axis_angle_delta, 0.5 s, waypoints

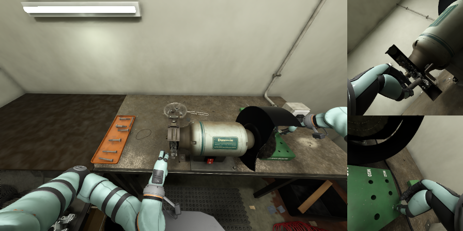R 502 -537 79, 3 -2 -100, 85 52 1, 11, tips 13 28 104, 18 50 105, 4 54 105. L 325 42 116, 83 -7 -56, -55 4 -83, 7, tips 12 -29 105, 19 -47 106, 3 -49 106. Base. Head 2 40. Camera 102 2 551, 73 2 -68, 3 -100 0

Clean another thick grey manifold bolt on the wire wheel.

right position: 0.0 0.0 0.0; gripper: 0.0; thumb: 0.0 1.2 -0.4; index: -0.1 -0.3 -0.2; middle: 0.0 -0.8 -0.3
left position: 0.0 0.0 0.0; rotation: -0.71 -0.23 0.66 0.1; gripper: 0.0; thumb: 0.4 -1.8 -0.6; index: -0.2 1.0 -0.4; middle: 0.0 0.8 -0.4
base: 0.0 0.0 0.0
